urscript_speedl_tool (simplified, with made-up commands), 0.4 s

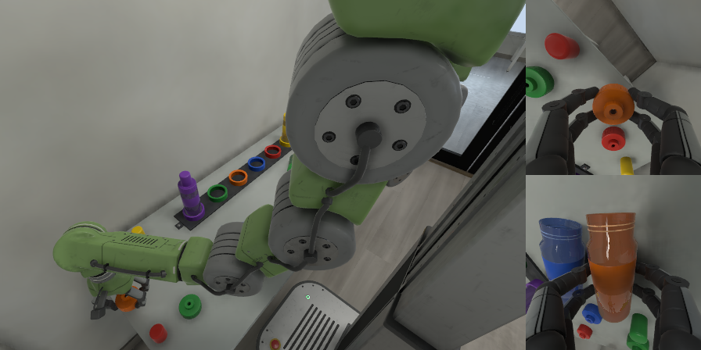R -7 725 419, -30 93 22, 44 34 -83, 50, tips 19 -33 146, 18 33 146, -18 33 146, -18 -33 146. L -332 695 266, 1 100 0, -100 1 -10, 39, tips 19 27 145, 18 -27 146, -18 -27 145, -18 28 146. Base. Camera 1507, 2 69 73, 100 -2 0

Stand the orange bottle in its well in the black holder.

right: speedl(in_tool([-0.024, -0.052, -0.107, 0.00, 0.00, 0.00]), a=5)
right: rq_move(184)
right: set_thumb([0.000, 0.000, 0.000])
right: set_index([0.000, 0.000, 0.000])
right: set_middle([0.000, 0.000, 0.000])
right: set_ring([0.000, 0.000, 0.000])
left: speedl(in_tool([0.000, 0.000, 0.000, 0.00, 0.00, 0.00]), a=5)
left: rq_move(206)
left: set_thumb([0.000, 0.000, 0.000])
left: set_index([0.000, 0.000, 0.000])
left: set_middle([0.000, 0.000, 0.000])
left: set_ring([0.000, 0.000, 0.000])
set_base([0.000, 0.000, 0.000])
